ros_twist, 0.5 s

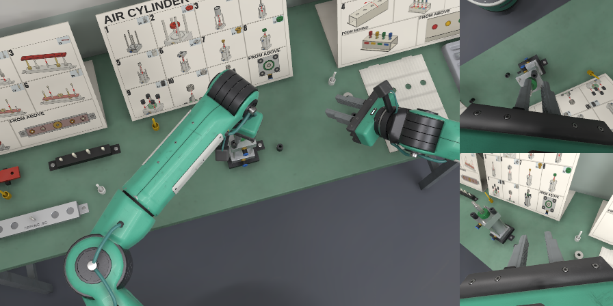R 683 -183 186, 65 49 -58, 60 -80 0, 30. L 680 55 202, -1 1 -100, 62 78 0, 19. Camera 291 169 1373, 29 -8 -95, -28 -96 0

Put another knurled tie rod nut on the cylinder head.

right_twist: {linear: {x: -0.004, y: 0.053, z: -0.048}, angular: {x: -0.28, y: 0.26, z: 0.57}}
right_gripper: {position: 0.030}
left_twist: {linear: {x: -0.011, y: 0.069, z: -0.006}, angular: {x: 0.09, y: 0.33, z: 1.19}}
left_gripper: {position: 0.019}
